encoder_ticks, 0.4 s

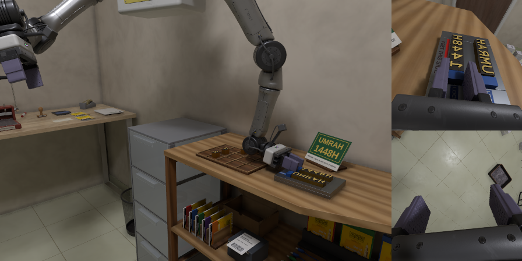R joints 45 21 -59 90 -120 82 -80, 518 -32 1202, 0 35 -94, 72 65 24, 94. L joints -22 32 -57 49 -40 -89 -4, -36 540 903, 22 96 -19, 98 -22 0, 25. Torso joints 716. Camera 889 737 1260, -81 -53 -26, -55 84 0
2566,2285,1377,3072,686,2983,1141,94,1794,2407,1397,2600,1593,1031,1999,25,716

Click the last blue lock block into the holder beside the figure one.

2566,2285,1378,3073,686,2984,1142,94,1787,2416,1398,2619,1596,1033,1995,0,717
